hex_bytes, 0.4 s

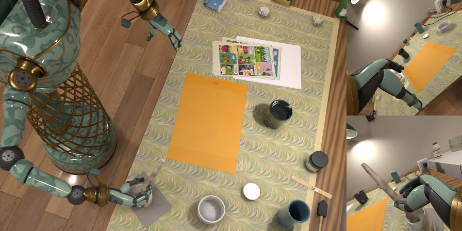R -23 1059 271, 71 33 63, 68 -5 -73, 19, tips 13 22 105, 18 54 105, 4 53 105. L 22 925 704, 0 100 0, -95 0 31, 81, tips 13 10 103, 18 -89 104, 3 -89 105. Camera 1970, 5 90 43, 100 -6 0

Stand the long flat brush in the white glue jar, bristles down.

8518024E08008008001337F86B07FB8019758047FF97E80A8068067FD800800800000800800800800800800800800800
